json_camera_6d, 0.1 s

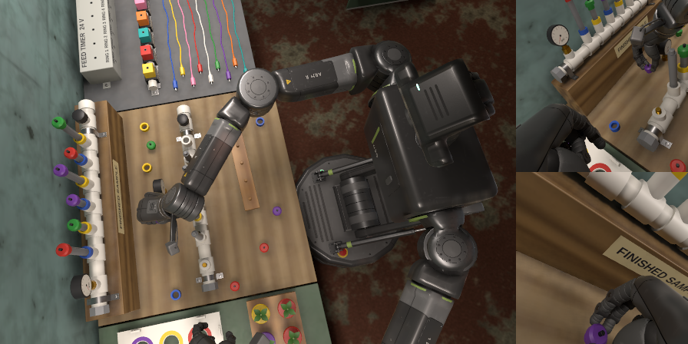R -272 130 954, -1 28 96, -100 -7 1, 17, tips 15 31 124, 24 63 125, 6 63 125, -10 40 64, -21 39 58. L -92 353 760, 7 4 100, 95 31 -8, 26, tips 15 -19 124, 15 -76 125, 6 -44 74, -10 -41 66, -21 -40 59. Base. Camera 991, 0 -28 -96
{"right": {"position": [-0.272, 0.130, 0.954], "rotation": [-0.066, 0.958, -0.280, -0.998, -0.065, 0.012], "gripper": 0.017, "thumb": [0.015, 0.031, 0.124], "index": [0.024, 0.063, 0.125], "middle": [0.006, 0.063, 0.125], "ring": [-0.010, 0.040, 0.064], "little": [-0.021, 0.039, 0.058]}, "left": {"position": [-0.092, 0.353, 0.760], "rotation": [0.317, -0.948, 0.017, 0.945, 0.315, -0.085], "gripper": 0.026, "thumb": [0.015, -0.019, 0.124], "index": [0.015, -0.076, 0.125], "middle": [0.006, -0.044, 0.074], "ring": [-0.010, -0.041, 0.066], "little": [-0.021, -0.040, 0.059]}, "base": [0.000, 0.000, 0.000]}

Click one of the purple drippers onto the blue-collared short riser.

{"right": {"position": [-0.260, 0.111, 0.916], "rotation": [-0.003, 0.960, -0.279, -1.000, -0.004, -0.004], "gripper": 0.001, "thumb": [0.019, 0.065, 0.108], "index": [0.021, 0.045, 0.118], "middle": [0.005, 0.047, 0.117], "ring": [-0.010, 0.040, 0.061], "little": [-0.021, 0.040, 0.056]}, "left": {"position": [-0.092, 0.353, 0.760], "rotation": [0.317, -0.948, 0.017, 0.945, 0.315, -0.085], "gripper": 0.026, "thumb": [0.015, -0.019, 0.124], "index": [0.015, -0.075, 0.125], "middle": [0.006, -0.044, 0.074], "ring": [-0.010, -0.041, 0.066], "little": [-0.021, -0.039, 0.059]}, "base": [0.000, 0.000, 0.000]}
